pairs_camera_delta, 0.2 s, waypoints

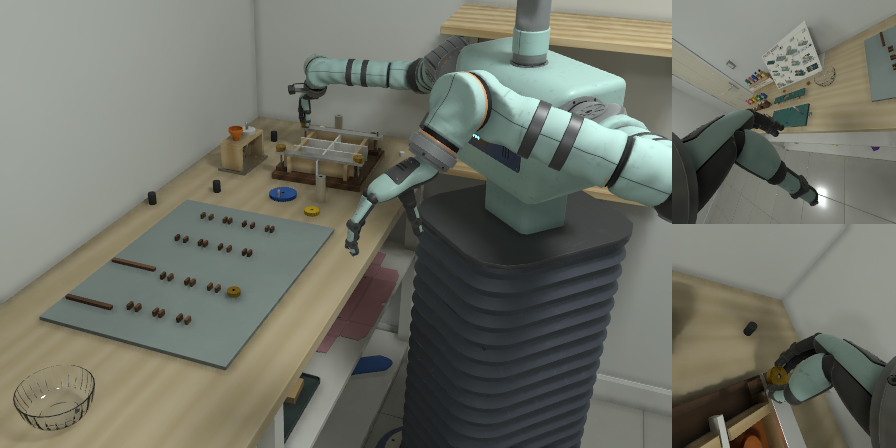R -88 -298 2096, -4 90 44, -25 -43 87, 24, tips 13 21 105, 20 58 105, 5 57 106. L 66 17 948, -2 88 48, 91 -19 38, 81, tips 13 10 103, 18 -89 104, 3 -90 105. Base. Camera 828, 2 -88 -48

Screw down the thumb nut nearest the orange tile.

R: position x=-1 y=+0 z=+0 rotation rx=-0.1 ry=+10.4 rz=+5.0 grip=-16 thumb thumb_x=+0 thumb_y=+7 thumb_z=-1 index index_x=+0 index_y=-4 index_z=+0 middle middle_x=+0 middle_y=-2 middle_z=+0 | L: position x=+0 y=+0 z=+0 rotation rx=+0.1 ry=+0.0 rz=+0.0 | base forward=+0 left=+0 turn_left=+0.0
